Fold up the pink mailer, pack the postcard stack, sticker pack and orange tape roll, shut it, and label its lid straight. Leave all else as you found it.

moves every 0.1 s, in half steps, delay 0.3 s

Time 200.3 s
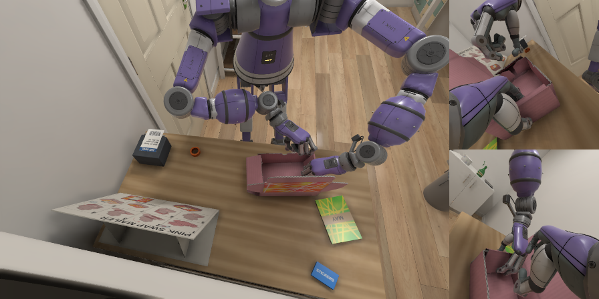C558 R549674346517589457573459444020t516522606i517570606m506544573r490540565e449627375 L563698336487599501599513496024t515470623i521431625m504431625r487431621e626607377

R521496504489462504500
R521496504487462505500e505466483
R521494504487464505500
R521496502487464507500
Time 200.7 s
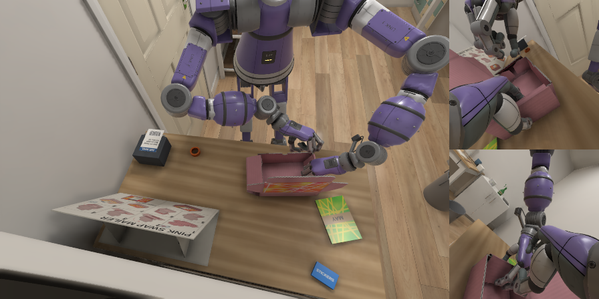C558 R555673347527584454587458474022t516521607i517572608m506544574r490540566e448621372 L563698336487599501599513496024t515470623i521431625m504431625r487431621e626607377

R525500503489464506500
R535508504489466504500
R557530499492478501500
R573550498496488501500
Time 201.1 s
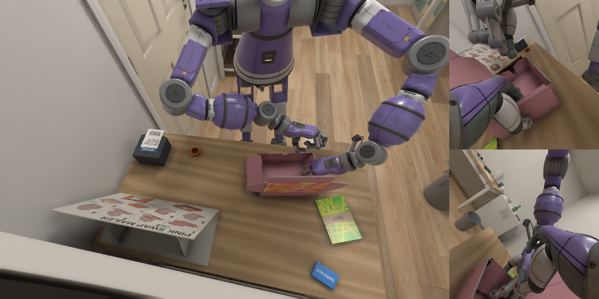C558 R560672347535581454592460498022t516521607i517572608m506544574r490540566e450616369 L563698336487599501599513496024t515470623i521431625m504431625r487431621e626607377

R555550500
R522542500
R498534500
R494532501 Lt500472489i499520493r501503500
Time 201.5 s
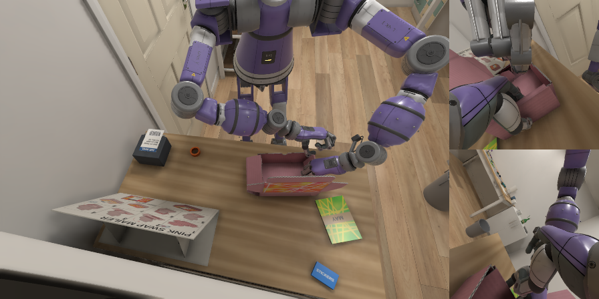C558 R571677348541579455591462517022t516521607i517572608m506544574r490540566e460618366 L563698336487599501599513496024t515470623i521431625m504431625r487431621e626607377

R494530499
R496528499 Lt500479492i499515495m500508497r501502500
R494536499 L500502500t500492498i500505499m500502499r500501500
R491540498t504495503 Lt501500500i501499500m500499500r499499500
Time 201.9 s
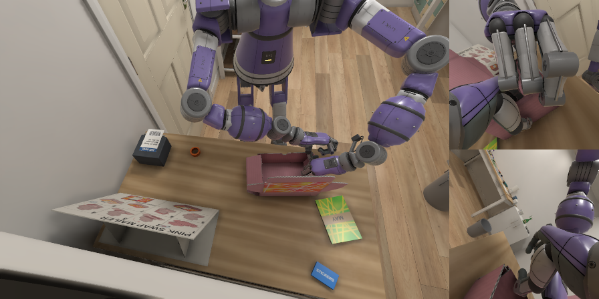C558 R573686348542579455591462517021t515522606i517572608m506544574r490540566e463627369 L563698336487599501599513496023t515470623i521432625m504431625r488432622e626607377

R493538497t506491505 Li501498500
Rt509487506
R497530494t511484507
Rt512481507 Li500502500r501501500
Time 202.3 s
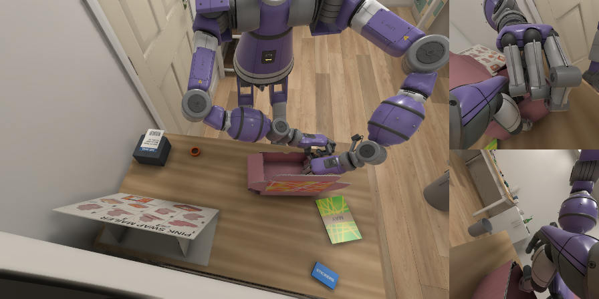C558 R572688348541579455591463518012t510531601i517572608m506544574r490540566e463628370 L563698337486599501599514496028t515473624i521430625m504430625r487431622e626607377

Rt513479507 Lt501492499i500505500m500502500
Rt515477506 Lt502487497i499507498m500503499r501502499
Rt516476505 Lr500503499
Rt517475504 Lt502489497i500506498m500503499r500502499
